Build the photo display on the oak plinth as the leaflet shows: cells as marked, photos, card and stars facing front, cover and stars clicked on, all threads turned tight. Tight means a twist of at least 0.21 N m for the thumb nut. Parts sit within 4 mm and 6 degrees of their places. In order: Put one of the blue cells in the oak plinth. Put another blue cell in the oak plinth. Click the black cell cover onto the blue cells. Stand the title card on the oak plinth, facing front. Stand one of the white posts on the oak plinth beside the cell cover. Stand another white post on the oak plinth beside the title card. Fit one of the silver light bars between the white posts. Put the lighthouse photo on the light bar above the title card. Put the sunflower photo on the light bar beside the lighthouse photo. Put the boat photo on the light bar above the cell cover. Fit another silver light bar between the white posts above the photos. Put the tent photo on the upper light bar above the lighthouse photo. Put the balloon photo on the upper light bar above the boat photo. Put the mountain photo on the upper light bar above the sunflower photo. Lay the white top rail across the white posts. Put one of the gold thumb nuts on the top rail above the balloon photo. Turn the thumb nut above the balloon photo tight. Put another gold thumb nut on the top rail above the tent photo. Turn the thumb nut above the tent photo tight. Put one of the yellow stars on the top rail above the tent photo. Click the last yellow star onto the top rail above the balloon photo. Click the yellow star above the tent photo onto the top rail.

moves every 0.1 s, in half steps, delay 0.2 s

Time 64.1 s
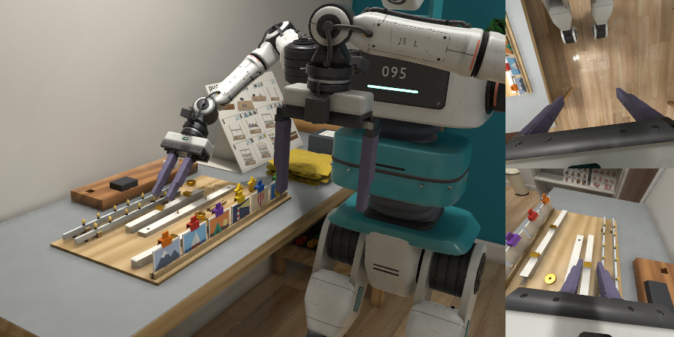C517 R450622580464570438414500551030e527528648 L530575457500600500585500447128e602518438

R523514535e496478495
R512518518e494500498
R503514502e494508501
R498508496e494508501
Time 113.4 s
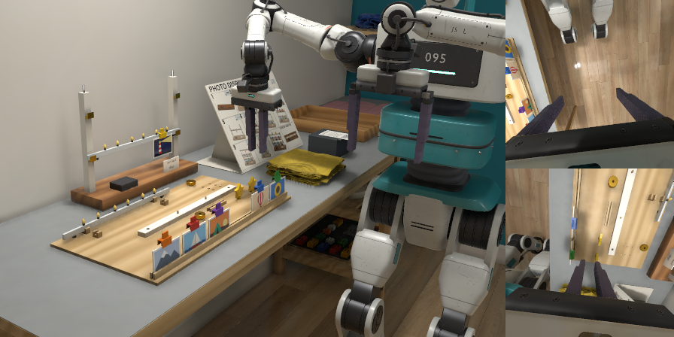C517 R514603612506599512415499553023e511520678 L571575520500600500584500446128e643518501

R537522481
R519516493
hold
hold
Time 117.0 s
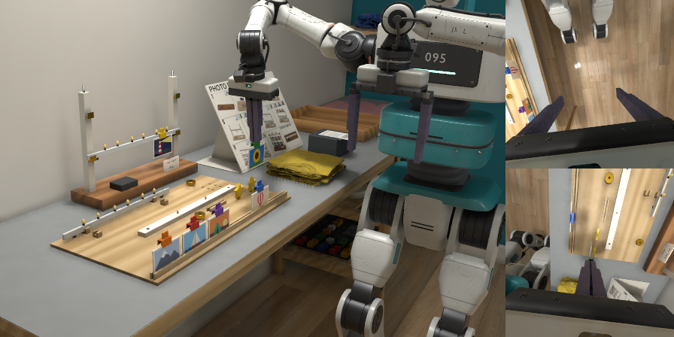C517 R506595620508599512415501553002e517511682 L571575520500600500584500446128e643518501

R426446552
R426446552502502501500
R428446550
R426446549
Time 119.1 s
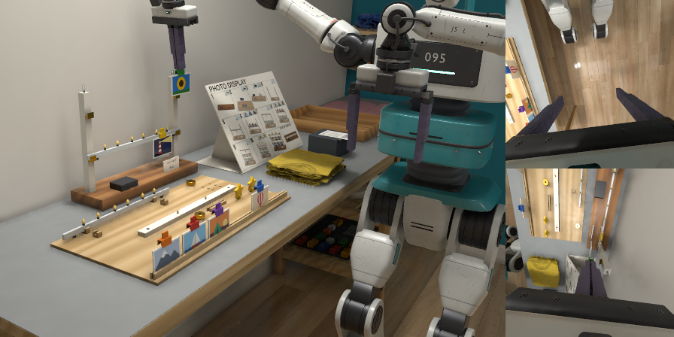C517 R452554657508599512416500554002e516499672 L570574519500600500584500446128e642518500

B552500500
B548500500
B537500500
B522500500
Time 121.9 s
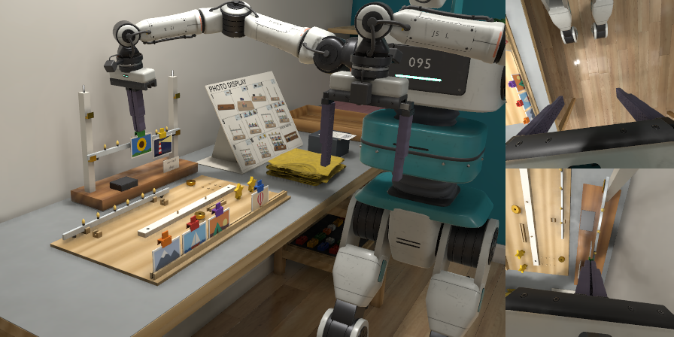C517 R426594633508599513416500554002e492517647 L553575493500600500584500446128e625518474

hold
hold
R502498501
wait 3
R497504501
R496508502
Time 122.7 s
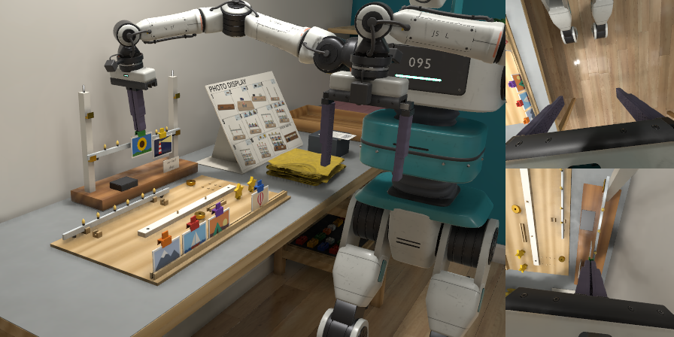C517 R426594633508599513416500554002e492517647 L553575493500600500584500446128e625518474

R493512503
R492516502
R494520501
R496520502
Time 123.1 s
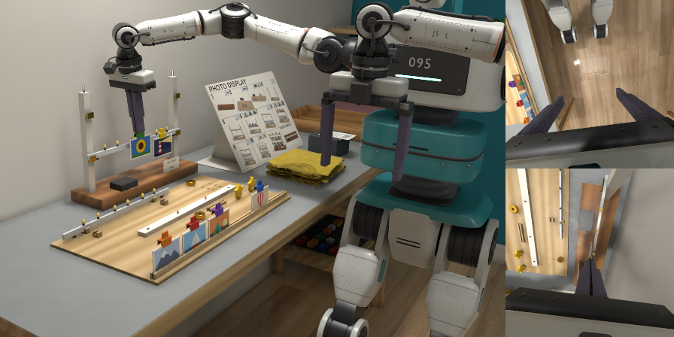C517 R425596633508599512416500554002e491519647 L553575493500600500584500446128e625518474

R497518501
R498516499
R500510500
R499504502
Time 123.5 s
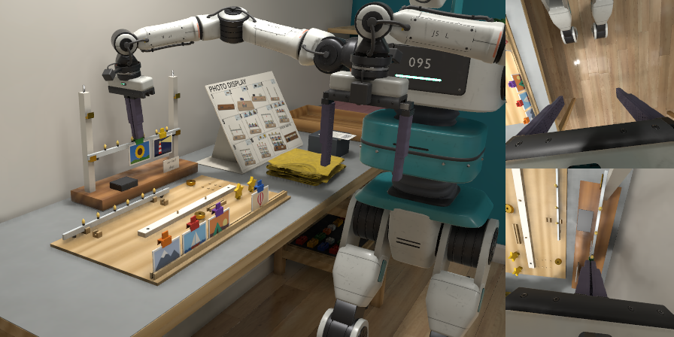C517 R425600634508599513416500554002e490521646 L553575493500600500584500446128e625518474

R499504502
hold
hold
R500504500500500500515
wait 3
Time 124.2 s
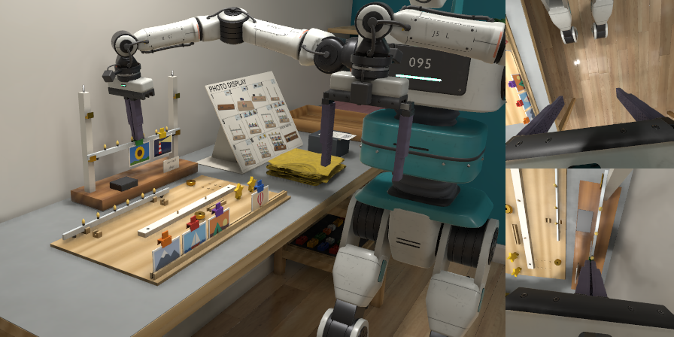C517 R425601634508599512416500554002e490522646 L554575493500600500584500446128e625518474

hold
hold
hold
hold
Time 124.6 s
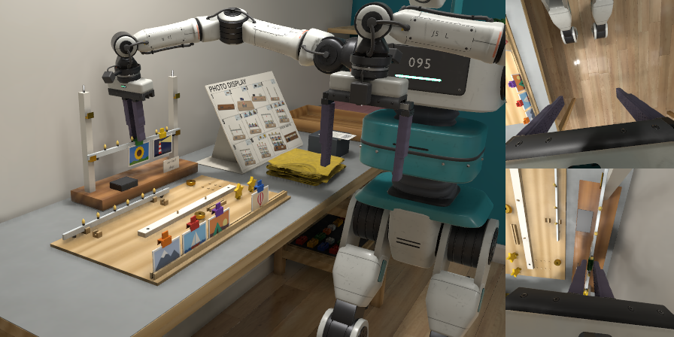C517 R425601634508599512416500554017e490522646 L553575493500600500584500446128e625518474

R500488500
R499474497498500499506
R506456485497500501500
R512446467
R525454445496500502500
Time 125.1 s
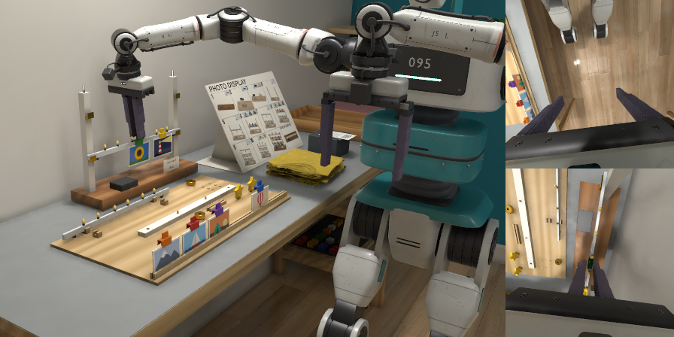C517 R424599633508599512416500554017e490521646 L553575493500600500584500446128e625518474

R539476425495500504500
R544494414493500503500
R544508409493498503500
R546516408493498503500
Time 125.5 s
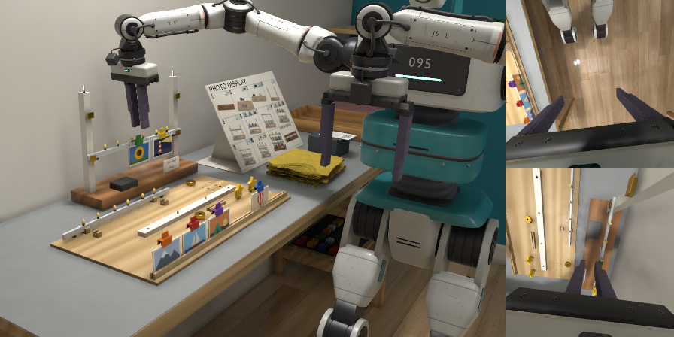C517 R430590622506599510416500554023e493514648 L553575493500600500584500446128e625518474

R547516406493500503500
R547516406491500503500
R545518405491500503500
R544518407492500504500
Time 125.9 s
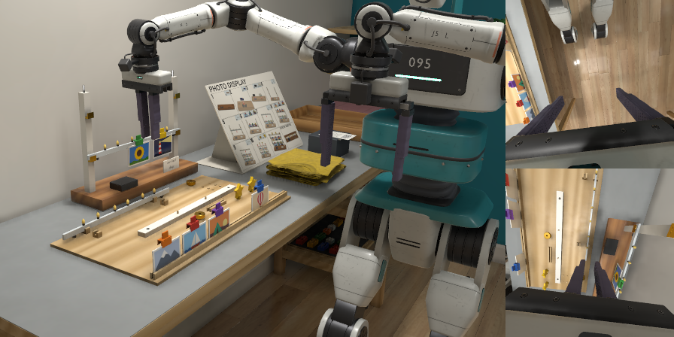C517 R440592601503600506416499554023e493513647 L553575493500600500584500446128e625518474

R546518408492498504500
R546516408492498502500
R544516407492500502500
R544516407492500504500
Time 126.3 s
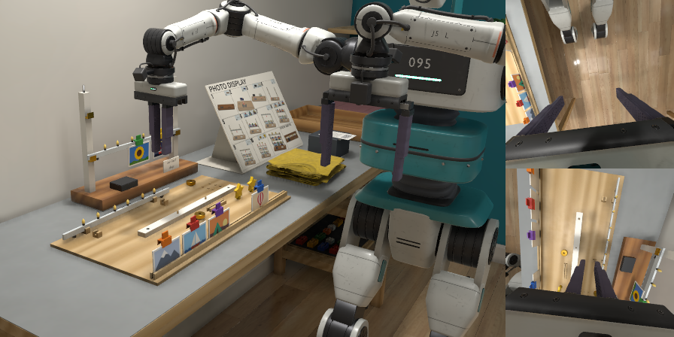C517 R451596578499600500415499553023e488518642 L553575493500600500584500446128e625518474

R545514405492500504500
R545514405491498503500
R545516405491498503500
R544516407491500503500
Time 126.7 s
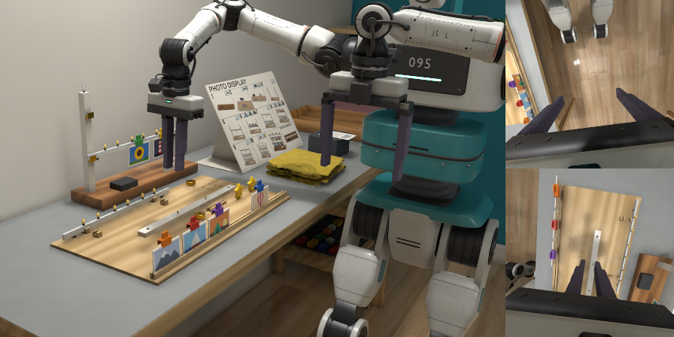C517 R461600557496600495415499553023e486508627 L553575493500600500584500446128e625518474

R543516408491500503500
R539518418492498504500
R530520431493498503500
R518518456
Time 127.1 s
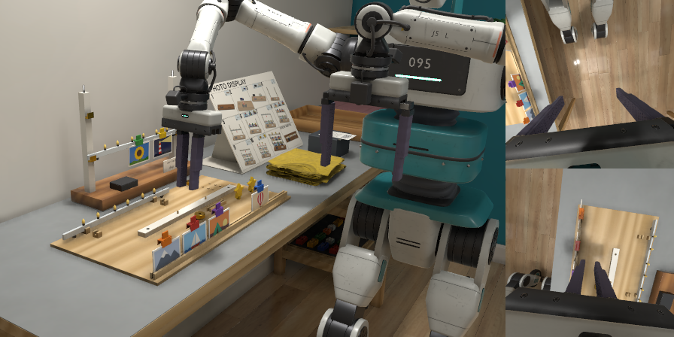C517 R471604537494599490415500552023e486503608 L553575493500600500584500446128e625518474

R507514478497500501500
R500508493
hold
hold
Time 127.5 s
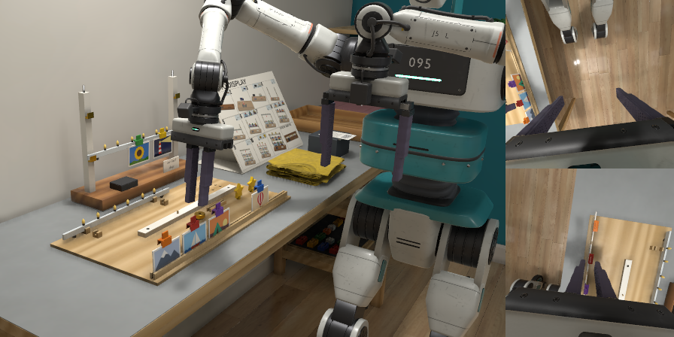C517 R475608529493599488415500552023e486503602 L553575493500600500584500446128e625518474

hold
R498504499499500502500
R497510498
R494520498
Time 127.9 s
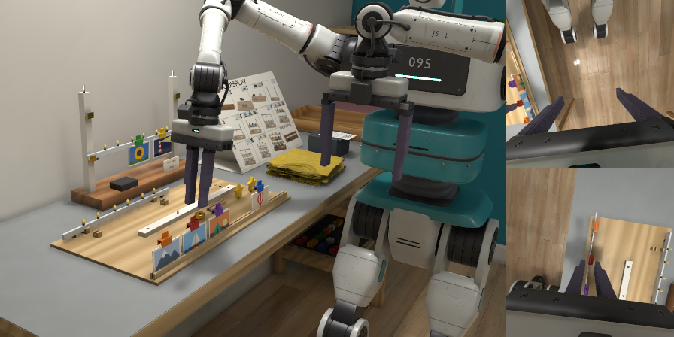C517 R475608529493599488415500552023e486503602 L553575493500600500584500446128e625518474

R492528497
R495532497498500499500
R499526497
R499518497
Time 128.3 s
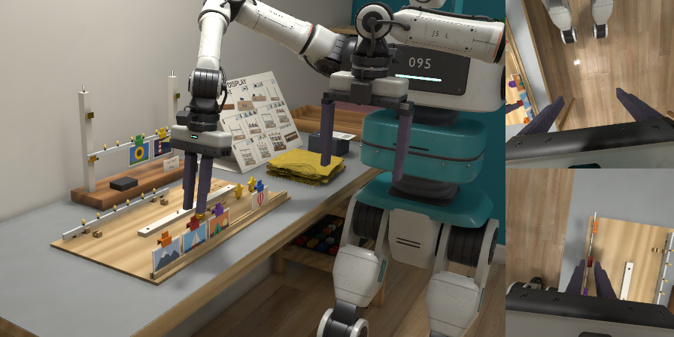C517 R474612528492599487415500552023e485504600 L553575493500600500584500446128e625518474

R498510499
hold
hold
R500500500500500500477
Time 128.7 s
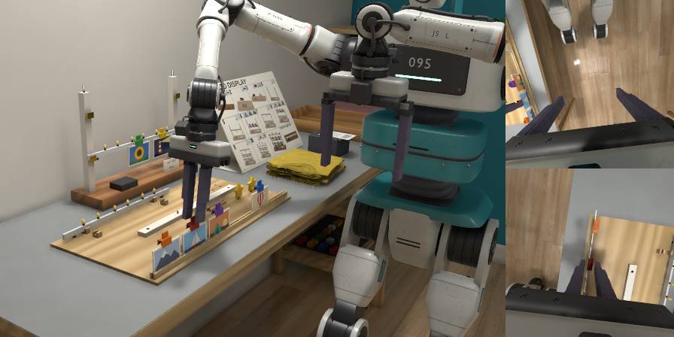C517 R473616528493599487415501552023e485506598 L553575493500600500584500446128e625518474

hold
hold
hold
hold
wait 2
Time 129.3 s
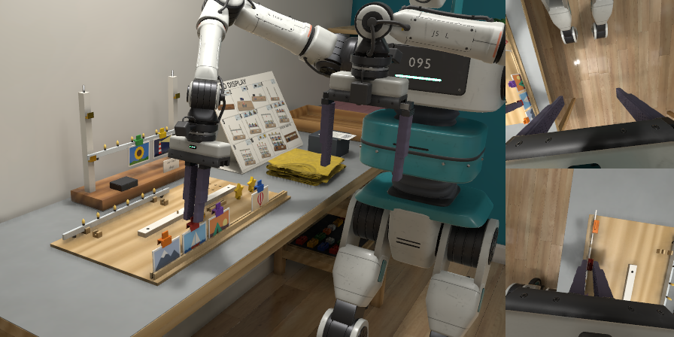C517 R473616528493599487415501552002e485506598 L553575493500600500584500446128e625518474

hold
R499492502
R499484502e499498512
R499472502
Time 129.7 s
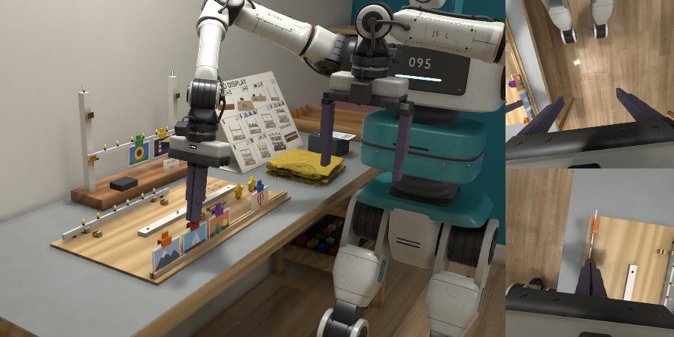C517 R473616528493599486415501552002e485506598 L553575493500600500584500446128e625518474

R498462503
R488454514
R480454530
R466452550
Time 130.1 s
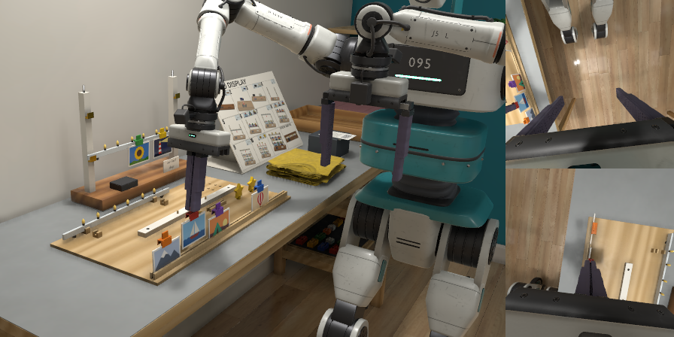C517 R472608529492599486415500552002e485504603 L553575493500600500584500446128e625518474

R454452565
R447450571502502501500
R446450572
R448452573e506530574
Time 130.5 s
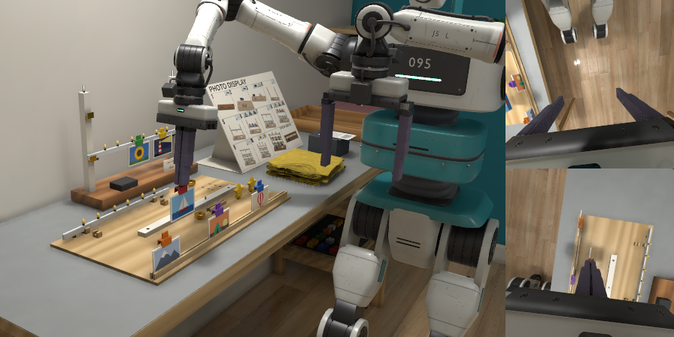C517 R463597542492599486415501552002e486505620 L553575493500600500584500446128e625518474

R448452573
R448452573
R448450573
R445450574
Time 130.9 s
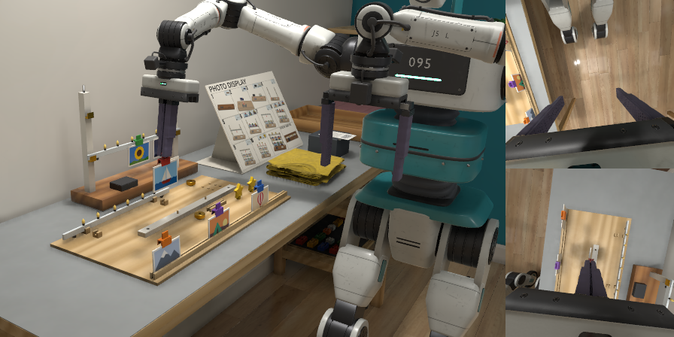C517 R453587556492599486415501552002e487511633 L553575493500600500584500446128e625518474

R445450574503502499500
R447450575
R447450575
R447450575
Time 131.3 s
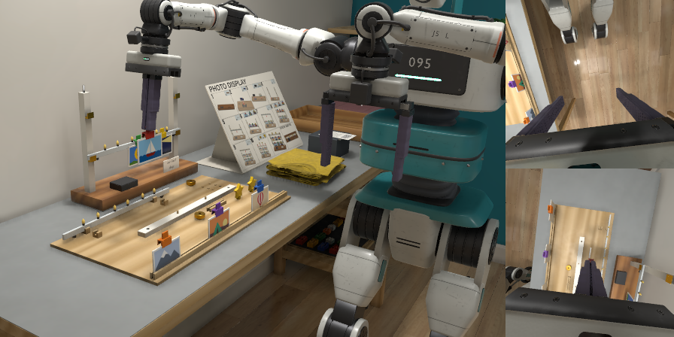C517 R440575574493599486415501553002e489520644 L553575493500600500584500446128e625518474

R447450575
R447448575503502502500
R445448574
R445448574502502501500
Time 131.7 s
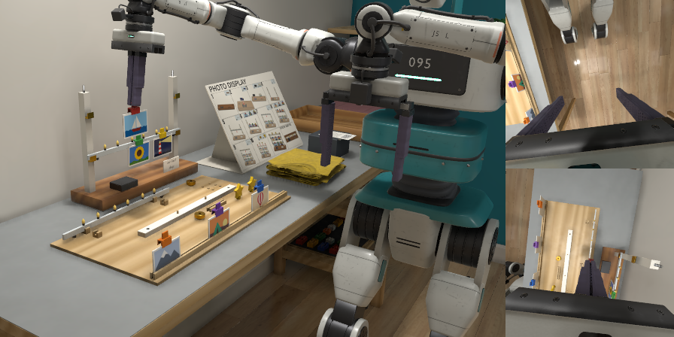C517 R431566588493599486415501553002e490519645 L553575493500600500584500446128e625518474

R447452571
R452466564
R461488554
R475530534
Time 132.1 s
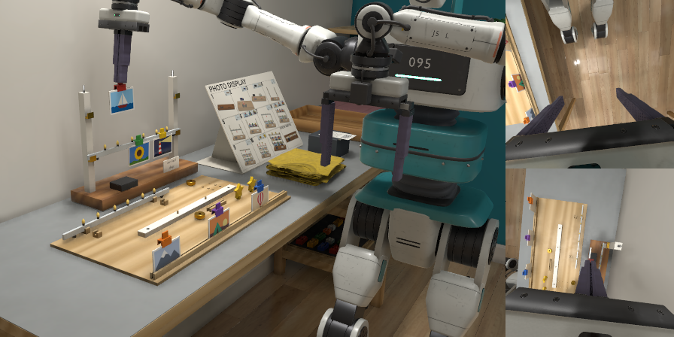C517 R419555604493599486416501554002e491511642 L553575493500600500584500446128e625518474

R486568517502502501500
R493592507e494564530
R499594502
R500578500
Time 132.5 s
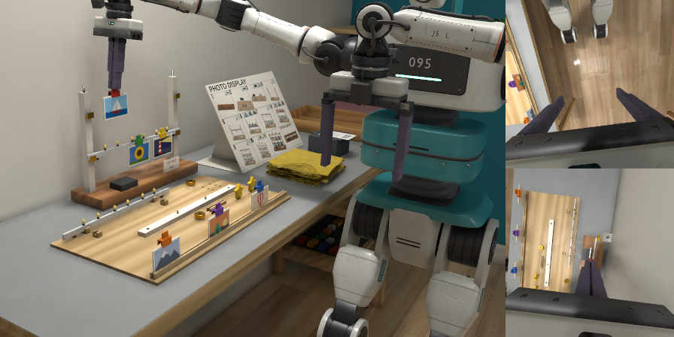C517 R415564611492599487416500554002e490513641 L553575493500600500584500446128e625518474

R500558500
R498548499
R497550501e498534506
R495556504e503514507
